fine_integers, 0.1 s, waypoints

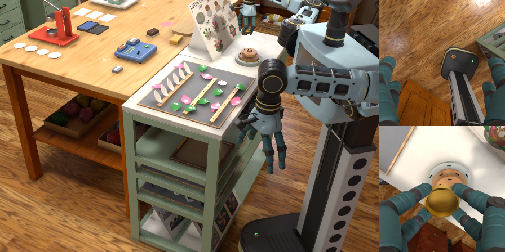R 64 -693 1036, 2 0 -100, -2 -100 0, 24, tips 19 -20 130, 19 20 131, -19 21 131, -19 -21 130. L 430 348 1190, 0 0 -100, 24 -97 0, 112, tips 19 66 131, 19 -66 131, -19 -66 131, -19 66 131. Base. Camera 855 1163 1918, -22 -78 -59, -97 25 3
6380,-69343,103648,-31401,325,-239,2405,1905,-1980,13002,1857,2045,13063,-1857,2051,13090,-1857,-2110,13035,43000,34809,119045,31143,3860,-1,11170,1857,6609,13105,1857,-6614,13101,-1857,-6614,13101,-1857,6611,13102,0,0,0

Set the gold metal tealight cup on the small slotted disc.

3080,-70869,101319,-31465,1022,-123,1033,1815,-963,12678,1957,245,12363,-1757,53,12390,-1757,-310,12335,43011,34807,119001,31169,3778,-37,11170,1857,6611,13104,1857,-6614,13101,-1857,-6613,13101,-1857,6614,13101,38,57,7
